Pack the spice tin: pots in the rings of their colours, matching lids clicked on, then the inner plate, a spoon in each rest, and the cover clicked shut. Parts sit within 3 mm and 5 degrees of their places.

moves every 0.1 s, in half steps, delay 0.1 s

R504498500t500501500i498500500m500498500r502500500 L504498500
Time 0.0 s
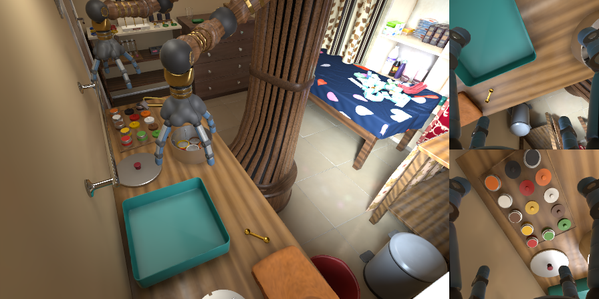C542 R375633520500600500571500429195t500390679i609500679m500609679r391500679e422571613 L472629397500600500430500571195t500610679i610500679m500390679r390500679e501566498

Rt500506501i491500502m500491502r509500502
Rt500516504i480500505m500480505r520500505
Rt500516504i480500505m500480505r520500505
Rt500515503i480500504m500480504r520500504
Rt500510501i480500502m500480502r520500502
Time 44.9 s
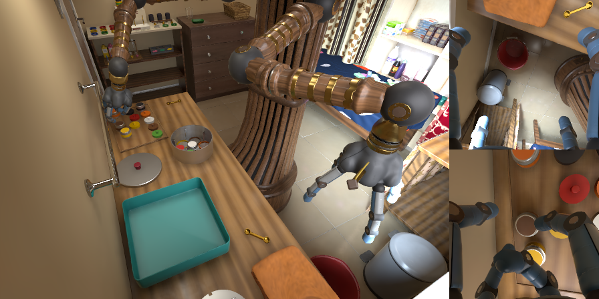C542 R367679505470595511589532468019t500436679i535500678m500474613r465500679e395563589 L583629344500600500400500501195t500610679i610500679m500390679r390500679e518574424

R502518500
R502504502
hold
hold
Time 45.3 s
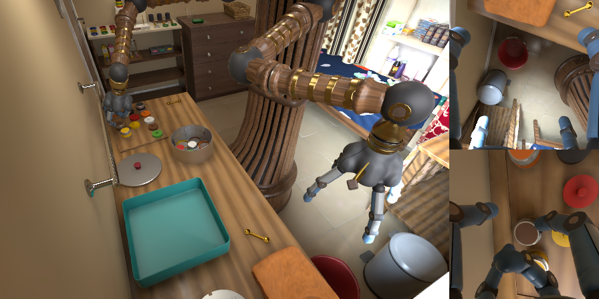C542 R367683505469595511589533468019t500436679i535500678m500474613r465500679e396565588 L584629344500600500400500501195t500610679i610500679m500390679r390500679e518574424

hold
R502510500
R502522500
R502524500500502498500
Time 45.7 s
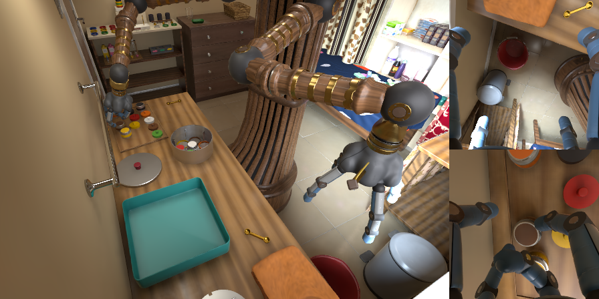C542 R367685505469594511589533468019t500436679i535500678m500474613r465500679e396566588 L584629344500600500400500501195t500610679i610500679m500390679r390500679e518574424

R502516500
R502506500500500500500
hold
hold
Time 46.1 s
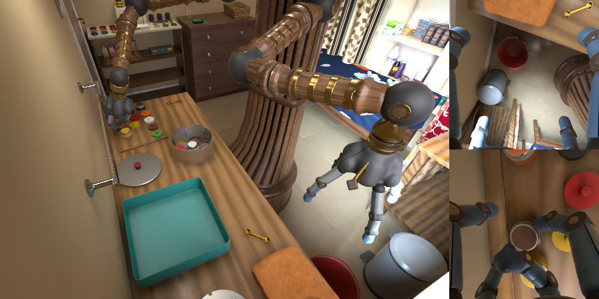C542 R367688504470595511589532467019t500436679i535500678m500474613r465500679e396568587 L584629344500600500400500501195t500610679i610500679m500390679r390500679e518574424

hold
hold
R502498500
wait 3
Ri495500501r505500500
hold
Ri496500500
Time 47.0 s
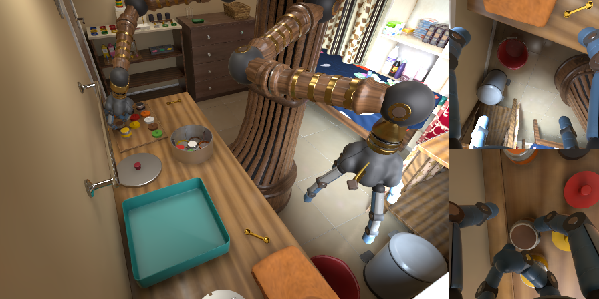C542 R367688504470595511589532467019t500436679i532500679m500474613r468500679e396568587 L584629344500600500400500501195t500610679i610500679m500390679r390500679e518574424

Ri497500499
Ri495499498r503501499
Ri494499498r504501499
Ri493499498r505501498
Ri493500498r506501498
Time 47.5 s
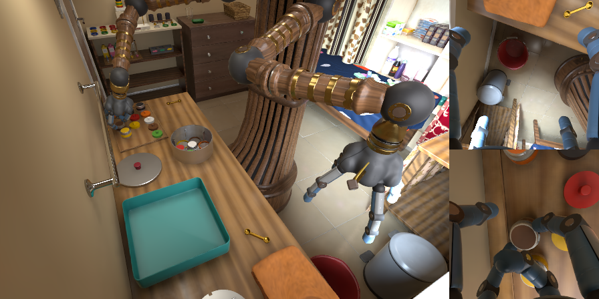C542 R367687504470595511589532467019t500436679i530499679m500474613r469500679e396568587 L584629344500600500400500501195t500610679i610500679m500390679r390500679e518574424

Rr507501497
Ri493501497r508501497
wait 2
R502486500
R502468500
R500450502e496470500
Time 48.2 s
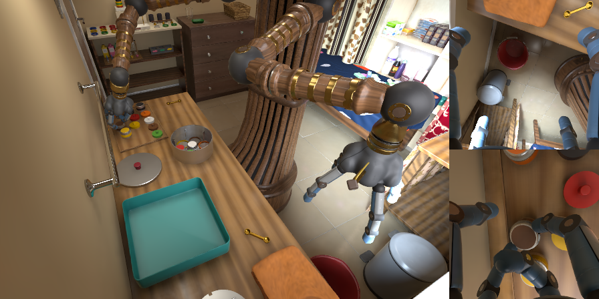C542 R367686504470595511589532467019t500436679i530500679m500474613r470501679e396566587 L583629344500600500400500501195t500610679i610500679m500390679r390500679e518574424

R502444504e496466502
R502450502e498474502
R502464500e498484496
R500482500
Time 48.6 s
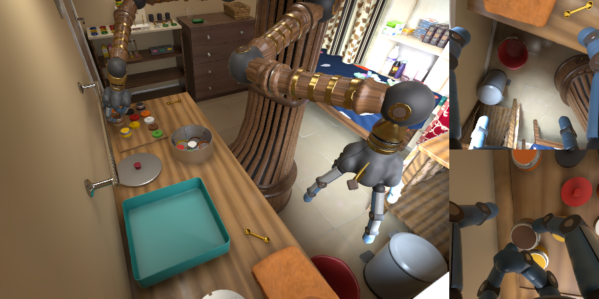C542 R367676504470595511589532467019t500436679i530500679m500474613r470501679e395560589 L584629345500600500400500501195t500610679i610500679m500390679r390500679e518574424

R502494500
hold
hold
R516490500500504500500
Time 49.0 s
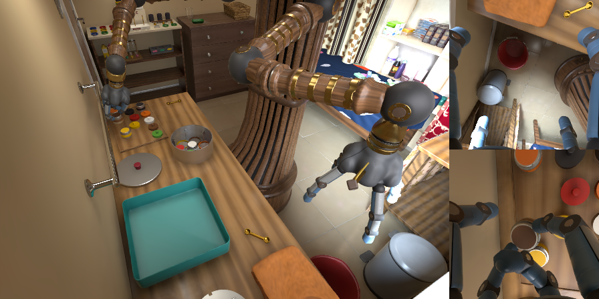C542 R367674504470595511589532467019t500436679i530500679m500474613r470501679e395559589 L583629344500600500400500501195t500610679i610500679m500390679r390500679e518574424

R532482497500510500500
R557478490500518500500
R578480484502526500500
R593484480502532500500e503508452
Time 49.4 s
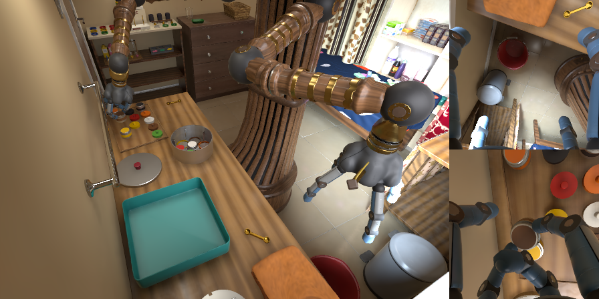C542 R376670503471595514585532458019t500436679i530500679m500474613r470501679e395559586 L584629345500600500400500501195t500610679i610500679m500390679r390500679e518574424

R599486476500536500500e506514446
R599484476500538500500e505516448
R599486476502538500500e508520445
R599488478502536498500e510522445
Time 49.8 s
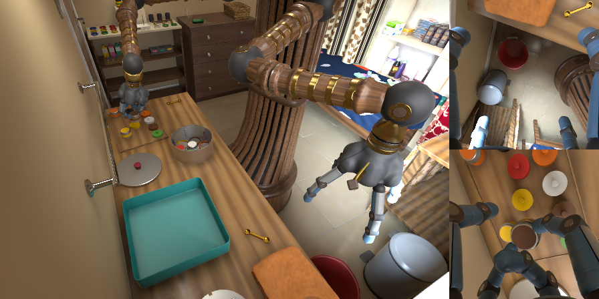C542 R397667498475595521570533436019t500436679i530500679m500474613r470501679e396561576 L584630344500600500400500501195t500610679i610500679m500390679r390500679e518575424

R597484476500536498500
R597488478500538498500
R597486478502538500500
R597488478502536500500e518526442
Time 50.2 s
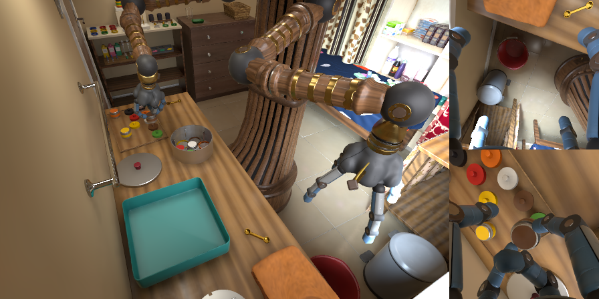C542 R419664493483595527549532419019t500436679i530500679m500474613r470501679e399566566 L584629344500600500400500501195t500610679i610500679m500390679r390500679e518574424

R595488476500536498500e518522448
R597490478500536498500e519526450
R597490480500536498500e521530452
R595490480500536498500e523530452
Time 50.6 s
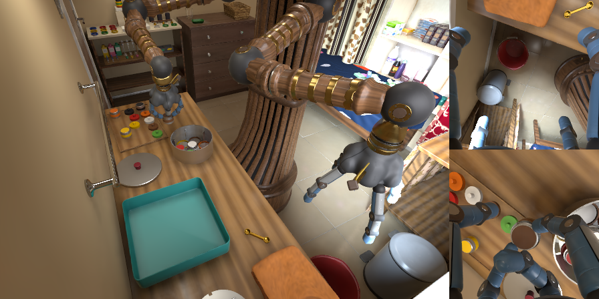C542 R440662487491594532525533409019t500436679i530500679m500474613r470501679e403571555 L584629344500600500400500501195t500610679i610500679m500390679r390500679e518574424

R593492480500536498500e523528456
R584500481500534500500e522528460
R572508483500528500500e522530466
R549516491498518498500e516526480
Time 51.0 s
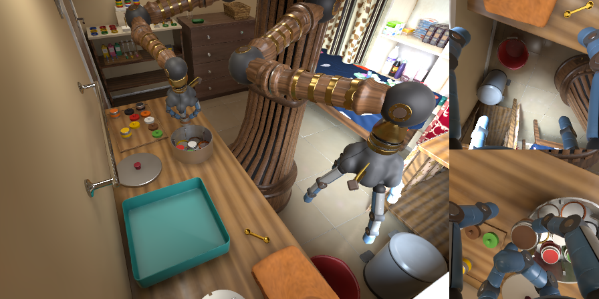C542 R460662482499594533500533406019t500436679i530500679m500474613r470501679e408577546 L584629344500600500400500501195t500610679i610500679m500390679r390500679e518574424

R526520497498510498500
R510514501
hold
hold
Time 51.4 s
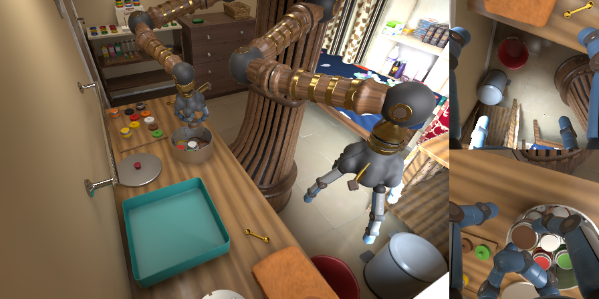C542 R465665481502594533494533406019t500436679i530500679m500474613r470501679e409580545 L584629344500600500400500501195t500610679i610500679m500390679r390500679e518574424

hold
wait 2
R500500504
hold
R500498504
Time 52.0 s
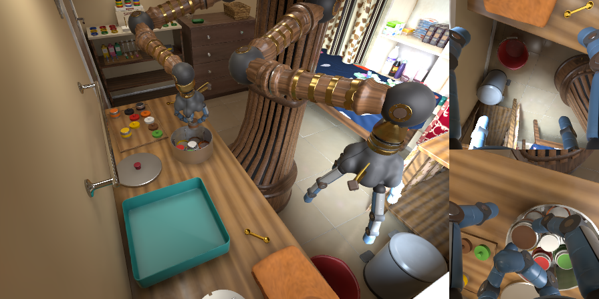C542 R465665481502595532494533406019t500436679i530500679m500474613r470501679e409580545 L584629344500600500400500501195t500610679i610500679m500390679r390500679e518574424

hold
hold
R500514502
R500530500
R500546500
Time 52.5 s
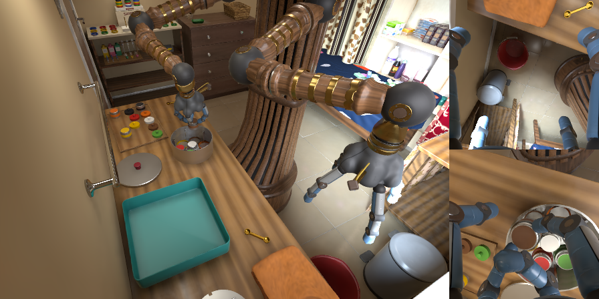C542 R465668481502595533494533406019t500436679i530500679m500474613r470501679e409582545 L584629344500600500400500501195t500610679i610500679m500390679r390500679e518574424

R498556502
R500562504e513528495
R500558502e513524495
R500544502e510522497
